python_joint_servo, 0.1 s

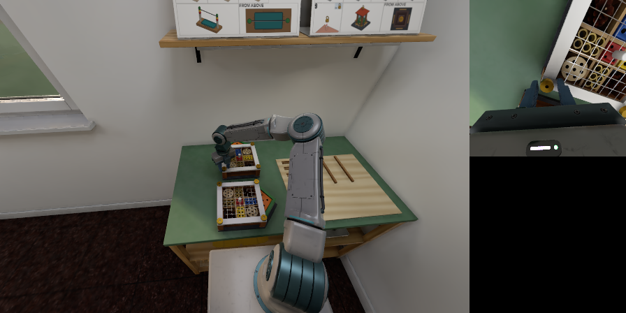R joints 24 65 65 97 -65 64 -145, 577 159 96, 0 0 -100, 46 -89 0, 35. Torso joints 559. Base. Camera 4 144 772, 69 -5 -72, -7 -100 0
arm.servo_j([0.411, 1.129, 1.130, 1.692, -1.137, 1.122, -2.538])
arm.gripper.move(0.035)
torso.move(0.559)
base.move(0.000, 0.000, 0.000)

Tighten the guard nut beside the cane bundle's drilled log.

arm.servo_j([0.413, 1.128, 1.131, 1.693, -1.137, 1.121, -2.544])
